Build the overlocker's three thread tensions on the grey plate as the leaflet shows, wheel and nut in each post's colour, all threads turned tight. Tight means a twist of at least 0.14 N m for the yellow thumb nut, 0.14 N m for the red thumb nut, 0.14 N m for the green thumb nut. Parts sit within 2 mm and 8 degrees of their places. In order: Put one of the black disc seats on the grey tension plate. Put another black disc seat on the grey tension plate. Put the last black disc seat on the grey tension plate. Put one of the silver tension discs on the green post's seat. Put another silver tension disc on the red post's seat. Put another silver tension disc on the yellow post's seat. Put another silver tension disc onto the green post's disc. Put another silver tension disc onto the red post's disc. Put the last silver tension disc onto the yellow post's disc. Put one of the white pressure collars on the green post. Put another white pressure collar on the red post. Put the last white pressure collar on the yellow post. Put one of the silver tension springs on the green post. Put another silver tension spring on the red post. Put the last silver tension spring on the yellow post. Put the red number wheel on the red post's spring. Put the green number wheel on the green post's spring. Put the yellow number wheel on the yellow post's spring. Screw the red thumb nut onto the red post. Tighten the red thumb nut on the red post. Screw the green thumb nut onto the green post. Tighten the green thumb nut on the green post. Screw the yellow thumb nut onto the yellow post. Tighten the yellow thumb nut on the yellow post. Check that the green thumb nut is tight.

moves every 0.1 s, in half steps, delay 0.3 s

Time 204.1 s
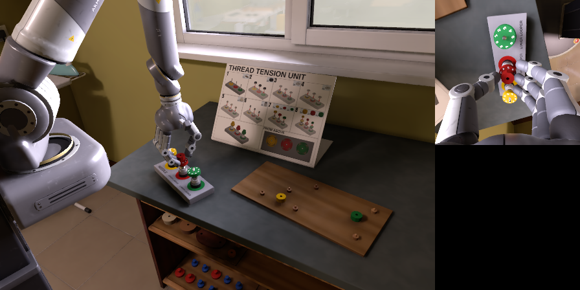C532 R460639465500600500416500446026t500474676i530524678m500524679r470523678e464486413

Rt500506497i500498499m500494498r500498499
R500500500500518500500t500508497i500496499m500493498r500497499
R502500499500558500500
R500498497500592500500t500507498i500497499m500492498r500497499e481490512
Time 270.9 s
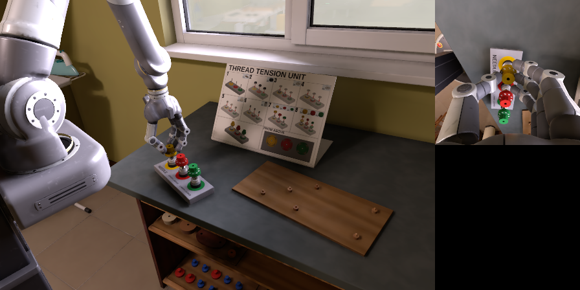C532 R449639480500600500585500552023t500477676i530517677m500523679r470518677e430481441

R500500500498616501500
R500500500498616501500i500499500
R500500500499616498500t500506498
R500500500499616498500m500492498
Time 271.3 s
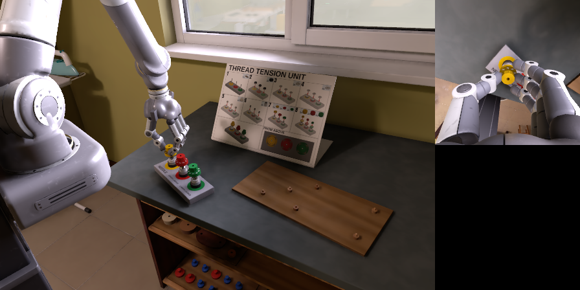C532 R449639480500600500594500465023t500477676i530518677m500523679r470518677e422481445

R500500500500618500500r500499500
R502500499500618500500
R502500499499616498500
R500500500499614498500m500493498
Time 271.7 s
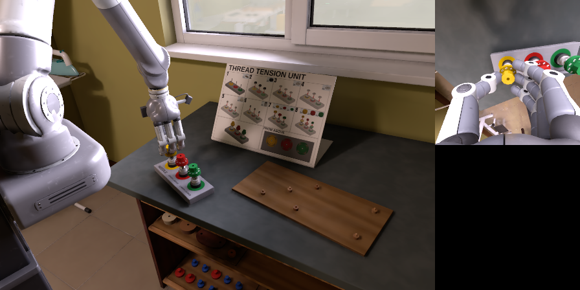C532 R449639480500600500531500405023t500477676i530517677m500523679r470518677e412484450

R500500500500586500500t500502499m500497499
R499500498500542500500t500499500m500501500r500501500
R499500498500514500500t500498500i500502500m500502500r500502500
Rt500497500i500504500m500503500r500504500
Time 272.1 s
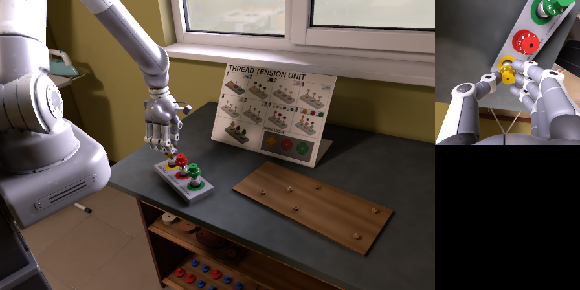C532 R449639480500600500448500414023t500477676i530517677m500523679r470518677e401488455

R499500498500500500500t500496500i500505500m500504500r500505500
Rt500495500i500507501r500506501
Rr500505501
Rt500498500i500504501m500500499r500504501
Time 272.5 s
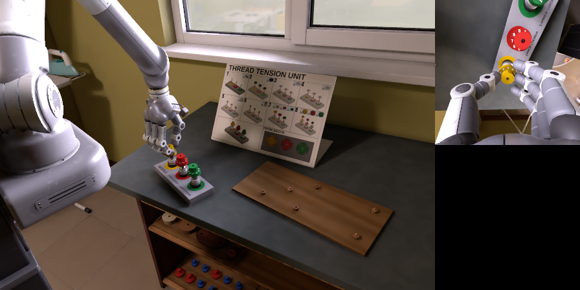C532 R449639480500600500438500421028t500474676i530520677m500526679r470520677e399489456

R502498499500464500500i500503500
R502498499500416500500
R502498499500390500500r500501500
R500498500500384500500
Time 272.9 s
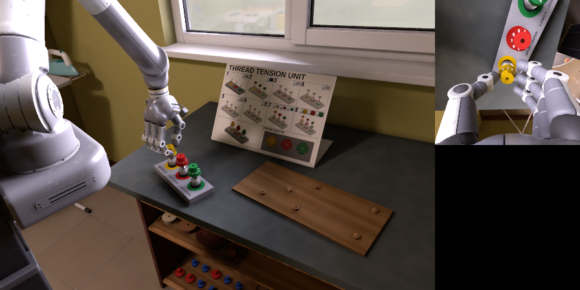C532 R449639480500600500441500419034t500471676i530525678m500528679r470525678e399489456

R498500501500382500500
R500500500500382500500
R502500499501384502500
R500500500501384502500
